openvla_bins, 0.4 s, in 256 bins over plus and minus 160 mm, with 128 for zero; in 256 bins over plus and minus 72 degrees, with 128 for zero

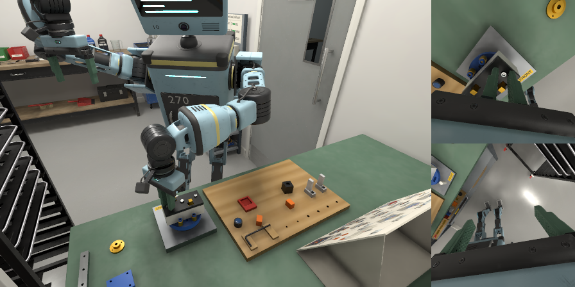R -427 -201 692, 0 85 53, -98 -10 17, 110. L -138 173 649, 0 85 53, -83 -29 48, 18. Base. Camera 603, 0 -85 -53

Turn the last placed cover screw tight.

128 128 128 128 128 128 255 128 127 128 128 76 95 32 128 128 128
